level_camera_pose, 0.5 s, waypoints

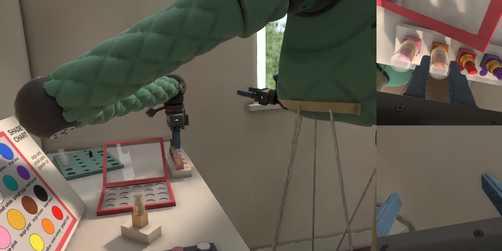R 263 152 1445, -79 -17 58, 59 -1 80, 110. L -55 290 1029, 0 100 0, -18 1 98, 25. Base. Camera 1155, -1 20 98, 100 5 0
R566538611421483558559499580110 L486573507500600500482501598025 B500500500

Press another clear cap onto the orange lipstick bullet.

L486571507500600500482500598017
